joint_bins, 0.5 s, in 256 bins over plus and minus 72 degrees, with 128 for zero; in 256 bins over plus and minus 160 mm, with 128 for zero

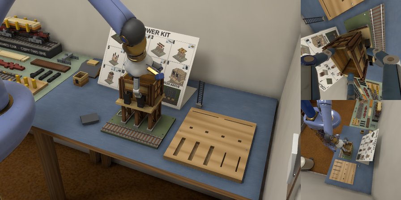R joints 34 35 -31 108 62 51 123, 400 -356 191, 45 9 -89, -61 76 -23, 88, tips 0 -52 146, 45 26 147, -45 26 147. Torso joints 572. Base. Camera -429 -750 733, 76 33 -56, 41 -91 1

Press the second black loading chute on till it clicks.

129 130 129 127 130 128 127 158 128 128 128 128 128 128 128 128 128 128 128 128 128
